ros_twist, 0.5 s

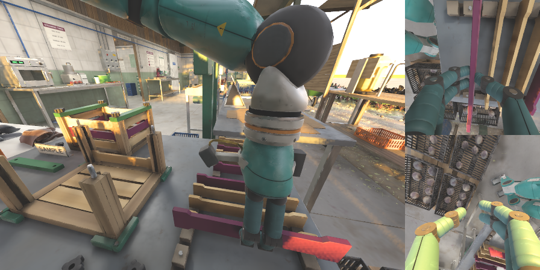R 300 -322 249, 0 1 -100, -89 46 0, 20, tips 0 -19 145, 12 18 146, -12 18 147. L 319 108 100, -9 -6 -99, 82 56 -11, 1, tips 0 9 144, 12 -9 146, -12 -9 146. Base. Head 46 24. Camera 172 66 315, 63 65 -41, 72 -70 0

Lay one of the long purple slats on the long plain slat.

right_twist: {linear: {x: 0.000, y: 0.000, z: 0.000}, angular: {x: 0.00, y: 0.00, z: 0.00}}
right_gripper: {position: 0.020}
right_thumb: {thumb_x: 0.000, thumb_y: 0.000, thumb_z: 0.000}
right_index: {index_x: 0.000, index_y: 0.000, index_z: 0.000}
right_middle: {middle_x: 0.000, middle_y: 0.000, middle_z: 0.000}
left_twist: {linear: {x: 0.001, y: 0.065, z: 0.221}, angular: {x: 0.00, y: 0.00, z: 0.00}}
left_gripper: {position: 0.000}
left_thumb: {thumb_x: 0.000, thumb_y: 0.000, thumb_z: 0.000}
left_index: {index_x: 0.000, index_y: 0.000, index_z: 0.000}
left_middle: {middle_x: 0.000, middle_y: 0.000, middle_z: 0.000}
cmd_vel: {linear: {x: 0.000, y: 0.000}, angular: {z: 0.000}}
head: {pan: 0.00, tilt: 0.00}
